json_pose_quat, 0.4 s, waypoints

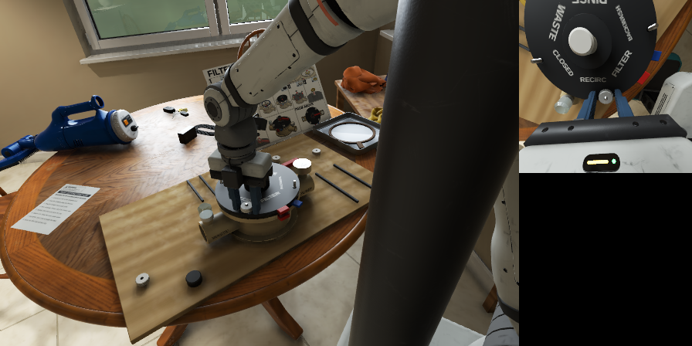R 134 463 126, -1 0 -100, 21 -98 0, 34. Base. Camera -214 145 529, 64 51 -57, 56 -82 -10
{"arm": {"position": [0.134, 0.463, 0.126], "rotation": [0.002, -0.995, -0.104, 0.003], "gripper": 0.034}, "base": [0.000, 0.000, 0.000]}

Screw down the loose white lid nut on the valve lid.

{"arm": {"rotation": [0.001, -0.862, -0.507, -0.001]}}
